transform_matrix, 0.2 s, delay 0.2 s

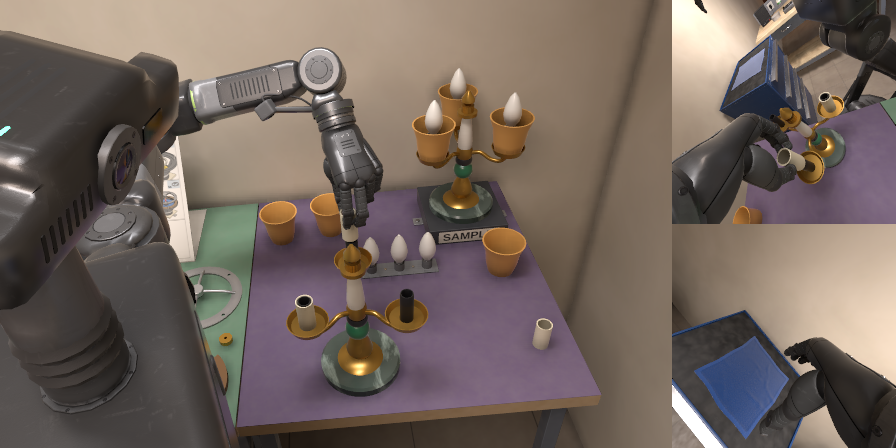R 338 -518 510, 0 0 -100, 100 0 0, 96, tips 15 -12 123, 21 106 124, 4 106 125, -13 107 122, -28 104 102. L 326 356 267, 0 0 -100, 0 100 0, 21, tips 15 -29 124, 24 -64 125, 7 -65 125, -10 -42 57, -22 -41 52. Base. Camera 91 -308 811, 24 74 -62, 93 -37 -8
right matrix: 0.000 1.000 0.004 0.338 1.000 0.000 0.001 -0.518 0.001 0.004 -1.000 0.510; gripper: 0.096; thumb: 0.015 -0.012 0.123; index: 0.021 0.106 0.124; middle: 0.004 0.106 0.125; ring: -0.013 0.107 0.122; little: -0.028 0.104 0.102
left matrix: -1.000 0.004 -0.002 0.326 0.004 1.000 -0.001 0.356 0.002 -0.001 -1.000 0.267; gripper: 0.021; thumb: 0.015 -0.029 0.124; index: 0.024 -0.064 0.125; middle: 0.007 -0.065 0.125; ring: -0.010 -0.042 0.057; little: -0.022 -0.041 0.052
base: 0.000 0.000 0.000

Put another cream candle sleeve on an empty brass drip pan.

right matrix: 0.000 1.000 0.005 0.338 1.000 0.000 0.001 -0.518 0.001 0.005 -1.000 0.510
left matrix: -1.000 0.004 -0.008 0.327 0.004 1.000 -0.004 0.355 0.008 -0.004 -1.000 0.248; gripper: 0.006; thumb: 0.015 -0.034 0.123; index: 0.023 -0.062 0.125; middle: 0.006 -0.061 0.124; ring: -0.011 -0.042 0.057; little: -0.021 -0.040 0.052
